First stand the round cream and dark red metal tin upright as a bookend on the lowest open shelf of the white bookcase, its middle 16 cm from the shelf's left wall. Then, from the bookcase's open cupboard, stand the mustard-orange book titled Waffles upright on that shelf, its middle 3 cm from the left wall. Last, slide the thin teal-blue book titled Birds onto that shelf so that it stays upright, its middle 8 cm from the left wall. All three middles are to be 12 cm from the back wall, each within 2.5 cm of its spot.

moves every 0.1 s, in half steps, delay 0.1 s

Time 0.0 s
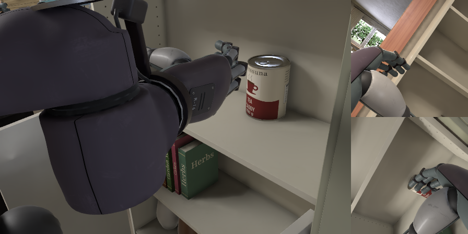C528 R495532358474500597595518525114t515476637i521609641m504609641r487610636l472611618e394532299 L378537455597504477478542412114t515524637i521391641m504391641r487390636l472389618e303520363

hold
R500500503498498496500
R501502506496496492500e508492506
R503506512492494484500
R505512521487490473500
R506514526483486465500e528490496
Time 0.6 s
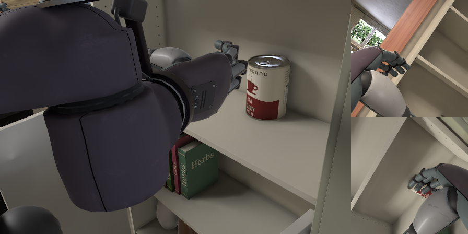C528 R495533359473504596595513527114t515476637i521609641m504609641r487610636l472611618e396531299 L378537455597504477477542412114t515524637i521391641m504391641r487390636l472389618e303520363

R506516529481484462500e532488496
R507518532479484460500e534488497
R505518534479484458500
R505518534479484458500
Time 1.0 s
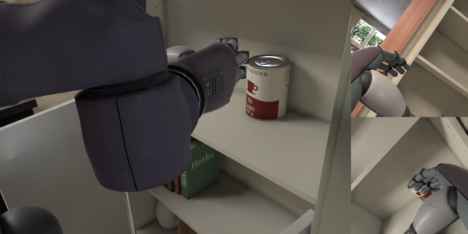C528 R496537363467520592594497534114t515476637i521609641m504609641r487610636l472611618e401529298 L378538455597504477477542412114t515524637i521391641m504391641r487390636l472389618e303520363

R504518532479484458500
R504518532480484459500
R504518532478484459500
R504518532478482459500
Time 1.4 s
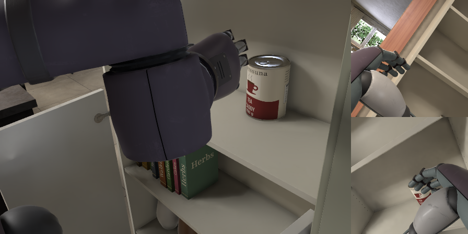C528 R496541368466538586587480544114t515476637i521609641m504609641r487610636l472611618e405529295 L378538455597504477477542412114t515524637i521391641m504391641r487390636l472389618e303520363

R504518532478484459500e527502483
R503518534479482458500e526504484
R501516533480484459500e521502488
R500516534480484459500
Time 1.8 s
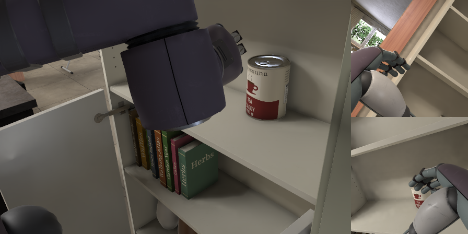C528 R497545373469556577577467555114t515476637i521609641m504609641r487610636l472611618e410529293 L378538455597504477477542412114t515524637i521391641m504391641r487390636l472389618e303520363

R500518534480484459500
R500520534479484458500
R500520534479484458500
R500520534479484458500
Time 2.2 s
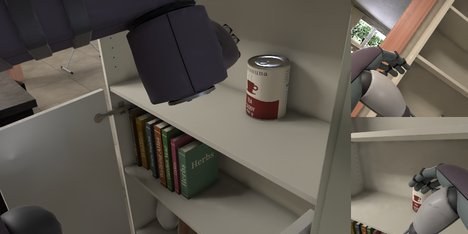C528 R498548378477570567562458566114t515476637i521609641m504609641r487610636l472611618e412529293 L378537455597504477477542412114t515524637i521391641m504391641r487390636l472389618e303520363

R498520533479482458500
R498520533478482459500
R498520533478484459500
R498520533479484458500
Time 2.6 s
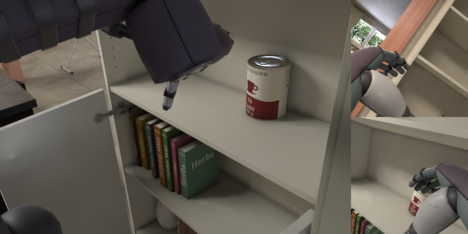C528 R498552383489582556545454577114t515476637i521609641m504609641r487610636l472611618e414528294 L378538455597504477477542412114t515524637i521391641m504391641r487390636l472389618e303520363

R498522533480484459500
R498522533480482459500
R498522533480484459500e502492511
R498522533479484458500
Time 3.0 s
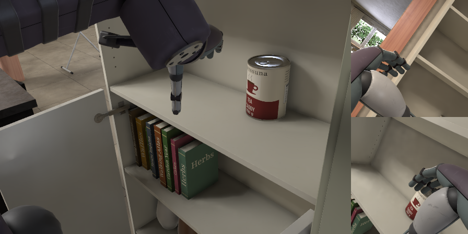C528 R499556388504589546527455585114t515476637i521609641m504609641r487610636l472611618e416527294 L378538455597504477477542412114t515524637i521391641m504391641r487390636l472389618e303520363

R495522534479484458500
R497524535479484458500
R497524535479482458500
R502524538479482458500
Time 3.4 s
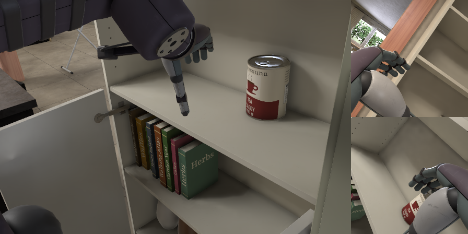C528 R499560393521591536509461592114t515476637i521609641m504609641r487610636l472611618e415526296 L378538455597504477477542412114t515524637i521391641m504391641r487390636l472389618e303520363

R507524542479482460500
R519526553479484460500
R529526566480484459500
R545528582480484459500
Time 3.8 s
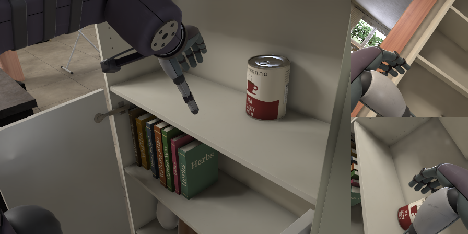C528 R502564400538588529493472596114t515476637i521609641m504609641r487610636l472611618e418523300 L378538455597504477478542412114t515524637i521391641m504391641r487390636l472389618e303520363

R558526594480484459500
R571526603481486462500
R579524609483486465500
R579522609486486468500
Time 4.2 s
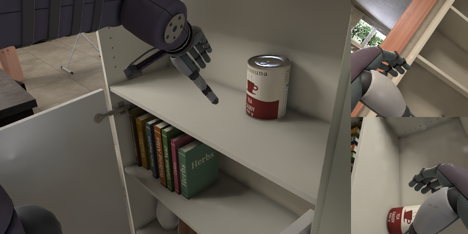C528 R512568414555581523480486597114t515476637i521609641m504609641r487610636l472611618e429517313 L378538455597504477478542412114t515524637i521391641m504391641r487390636l472389618e303520363

R577520602487488471500
R562516585489490475500
R547512561492492480500 L500498497
R527506537
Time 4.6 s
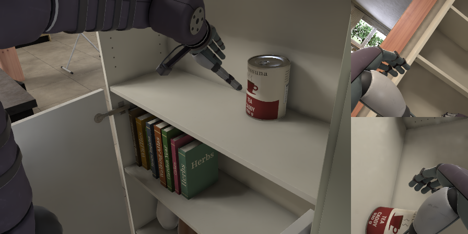C528 R524571430565573520472498596114t515476637i521609641m504609641r487610636l472611618e440515327 L378538455597504477478542412114t515524637i521391641m504391641r487390636l472389618e303520363

hold
hold
R501498498
hold
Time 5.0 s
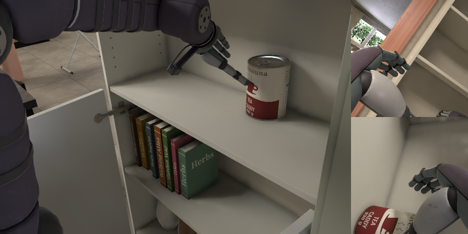C528 R527572434567571521470500596114t515476637i521609641m504609641r487610636l472611618e442515329 L378538455597504477477542412114t515524637i521391641m504391641r487390636l472389618e303520363

hold
hold
hold
hold
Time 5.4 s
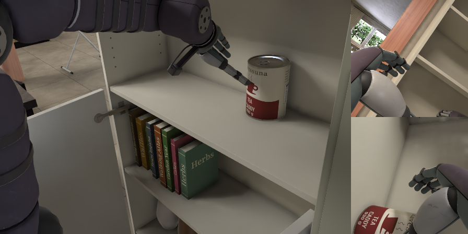C528 R527572434567571521470500596114t515476637i521609641m504609641r487610636l472611618e442515328 L378538455597504477477542412114t515524637i521391641m504391641r487390636l472389618e303520363

R498496496
hold
hold
hold
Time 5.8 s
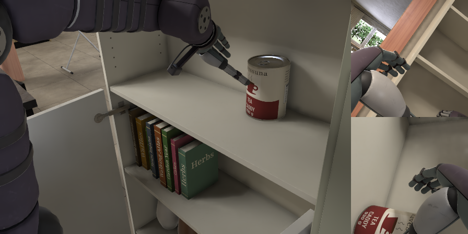C528 R527572434567571521470500596114t515476637i521609641m504609641r487610636l472611618e442515328 L378538455597504477477542412114t515524637i521391641m504391641r487390636l472389618e303520363

R502500497
R513504499
R527510500
R548518502
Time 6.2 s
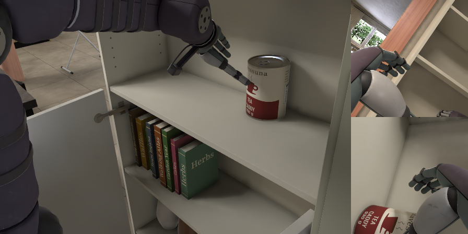C528 R528572434567571521471500596114t515476637i521609641m504609641r487610636l472611618e443515329 L378538455597504477477542412114t515524637i521391641m504391641r487390636l472389618e303520363

R565528505
R579532507
R580534509
R571528507
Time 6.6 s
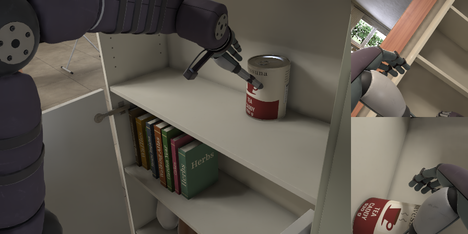C528 R538576435567571521470500596114t515476637i521609641m504609641r487610636l472611618e452517333 L378538455597504477477542412114t515524637i521391641m504391641r487390636l472389618e303520363

R554522504
R534514500
hold
hold
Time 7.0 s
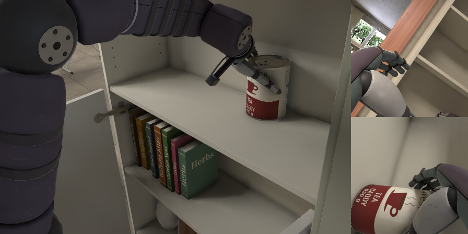C528 R547580436567571521470500596114t515476637i521609641m504609641r487610636l472611618e457518337 L378538455597504477477542412114t515524637i521391641m504391641r487390636l472389618e303520363

hold
hold
Rt500505502i500494500m500494500r500494500l501496502
Rt500511502i500488500m500488500r500488500l501490503
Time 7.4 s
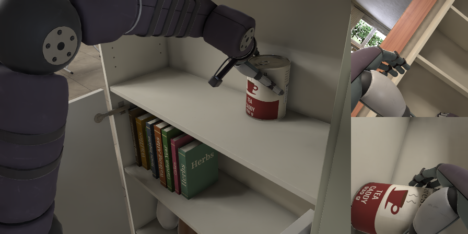C528 R547580436567571521470500596114t515476637i521609641m504609641r487610636l472611618e457518337 L378538455597504477477542412114t515524637i521391641m504391641r487390636l472389618e303520363

Rt500511502i500488500m500488500r500488500l500490502
Rt500513500i500488500m500488500r500488500l500497501
Rt500503500i500499500m500501500r500495500l500501500
Rt499512503i500497501m500499500r500499500
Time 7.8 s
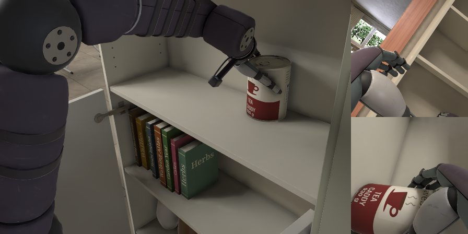C528 R547580436567571521470500596094t516487639i521596641m504597641r487596636l472603621e457518337 L378538455597504477477542412114t515524637i521391641m504391641r487390636l472389618e303520363

Rt499523504i500490501m500495500r500497500
Rt500530503i499485500m500492500
R498496499t501528502
R492488504i499484500m500490500
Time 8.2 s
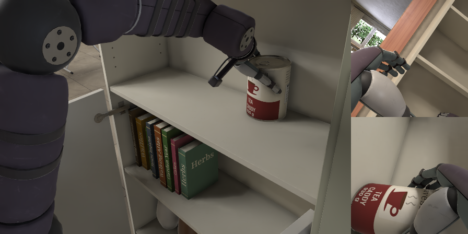C528 R547580436567571521470500596093t515490641i521597641m504599641r487598636l473602621e457518337 L378538455597504477477542412114t515524637i521391641m504391641r487390636l472389618e303520363

R486480509r501495500
R479472515
R477468515501500498500t498527501
R481472509
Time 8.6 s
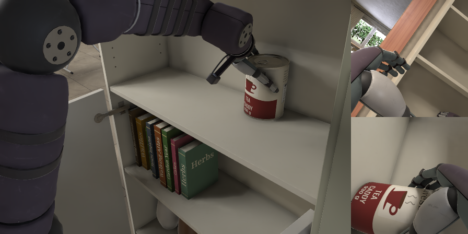C528 R545578438567571521470500596093t518490641i521597641m504598641r488597636l473602621e457518337 L379538455597504477477542412114t515524637i521391641m504391641r487390636l472389618e303520363

R488480503
Rt496527502m501491499r500495500
hold
Rt495527502
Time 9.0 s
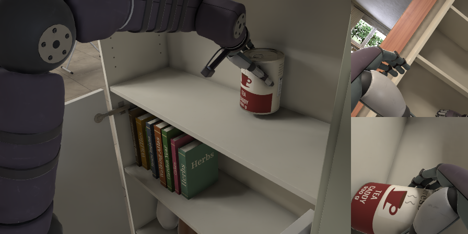C528 R543576439567571521471500596093t517489640i521597641m504598641r487597636l473602621e456518336 L378538455597504477477542412114t515524637i521391641m504391641r487390636l472389618e303520363

hold
hold
R489494505501498498500
R477494515500494500500
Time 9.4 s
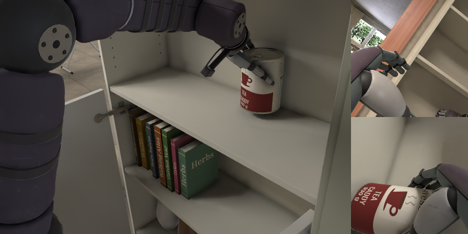C528 R544576439567571521471500596093t516489640i521596641m504598641r487597636l473602621e456518336 L378538455597504477477542412114t515524637i521391641m504391641r487390636l472389618e303520363

R453494535500488500500
R431496551500482500500
R409496568501476498500
R399496575501472498500
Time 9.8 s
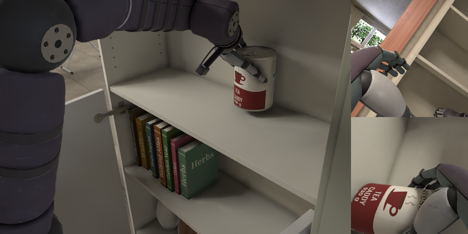C528 R536576445566571525464500593093t516489640i521596641m504598641r487597636l473602621e456518337 L378538455597504477477542412114t515524637i521391641m504391641r487390636l472389618e303520363

R394494581501470498500
R392494585500468500500
R389494585500468500500
R390494584500470500500
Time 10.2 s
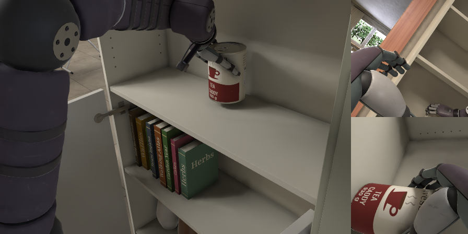C528 R520576459561571536450500586093t516489640i521596641m504598641r487597636l473602621e458518340 L378538455597504477477542412114t515524637i521391641m504391641r487390636l472389618e303520363

R390494584500470500500
R392494585500470500500
R392494585502470501500
R393496583503470500500
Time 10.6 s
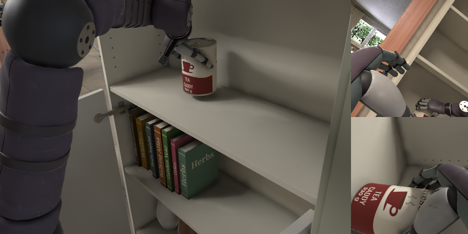C528 R502575473554571545436501577093t516489640i521596641m504598641r487597636l473602621e461520345 L378538455597504477477542412114t515524637i521391641m504391641r487390636l472389618e303520363

R407504571503474500500
R425514557501478498500e525518540
R453522535500486500500e521514530
R475524517t496527502r501495500
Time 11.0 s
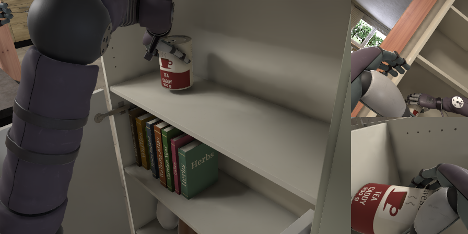C528 R488577485548571552426501567093t516489640i521596641m504598641r487597636l473602621e465522352 L378538455597504477477542412114t515524637i521391641m504391641r487390636l472389618e303520363

hold
R496506499
hold
hold
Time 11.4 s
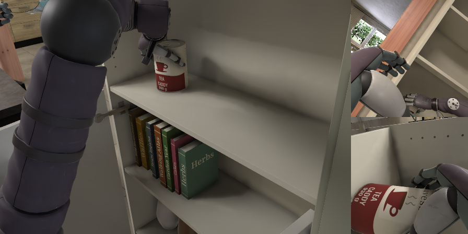C528 R486580487546571553424500566093t515489640i521596641m504598641r488598636l473602621e465523353 L378538455597504477477542412114t515524637i521391641m504391641r487390636l472389618e303520363

hold
hold
R500498497t498514502i500493500m500496500r500498500 L500492497
Rt501500500i500500501m500500501r500500501 L500484497
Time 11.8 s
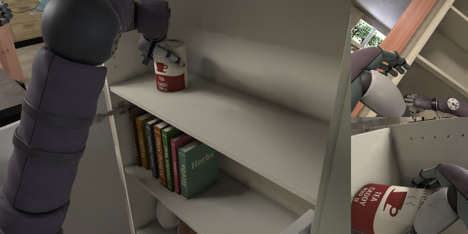C528 R486580487546571553424500566093t515489640i521596641m504598641r488598636l473602621e466523353 L378538455597504477477542412114t515524637i521391641m504391641r487390636l472389618e303520363

Rt500498500i500502500m500502500r500502500l500502500 L500476497
R498498496i500504500m500504500r500504500l500504499 L500472497
R490496490t499492498i500511499m500510499r500511499l500507498 L498468499
R480492480t499489497r500510500 L498464499
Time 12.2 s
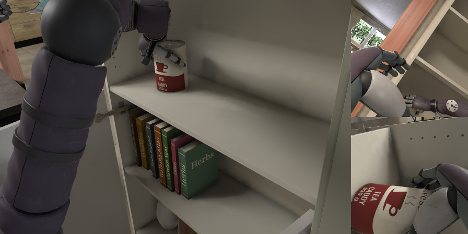C528 R486580487546571553424500566100t516486640i522600641m504602641r488601636l473606620e465522353 L378534455597504477477542412114t515524637i521391641m504391641r487390636l472389618e303520362

R458484462l500504498 L498462496
R438476445t500496499 L498460496
R419470431503498500500i499501500 L498460496
R405474424505496496500 L500460497
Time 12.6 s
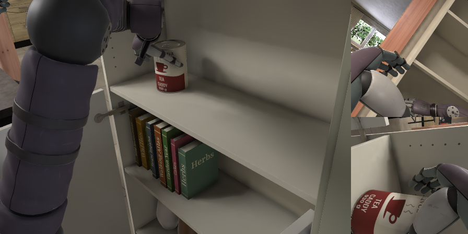C528 R479577481546571553424500566114t515475637i522609640m504609640r488610636l472611618e460519346 L378529455597504477477542412114t515524637i521391641m504391641r487390636l472389618e303519360

R393486423513494489500 L500462497
R385500424521490485500 L500462497
R387512428523488482500 L500464497
R394516435523488482500 L500466497
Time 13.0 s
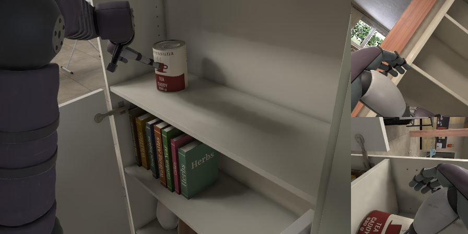C528 R462575470548564560422499563114t515475637i521609640m504609640r488610636l472611618e448516331 L378523455597504477477542412114t515524637i521391641m504391641r487390636l472389618e303519359

R416516449519490484500 L500470497
R441512465514492491500 L500474497
R468508479
R485502489504496498500
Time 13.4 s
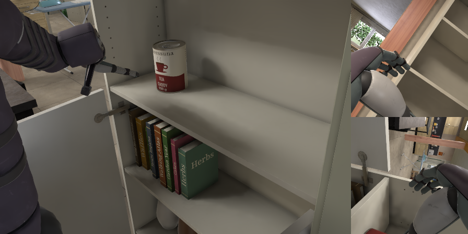C528 R449577463549553569419500558114t515475637i521609640m504609640r488610636l472611618e436515324 L378518455597504477477542412114t515524637i521391641m504391641r487390636l472389618e303519359

hold
L501496498
hold
hold
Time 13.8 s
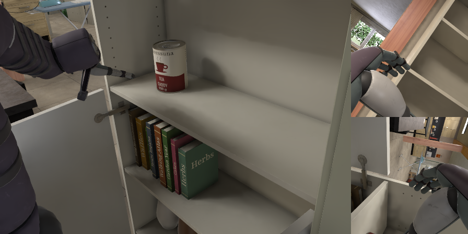C528 R448577462549552570418500557114t515475637i521609640m504609640r488610636l472611618e436515323 L378518455597504477477542412114t515524637i521391641m504391641r487390636l472389618e303519359

R501502498 L501502498
R501508498e499508502 L500508497e500508500
R501518498e499518502 L500518497e500520500
R500528497e498532499 L500528497e500532500
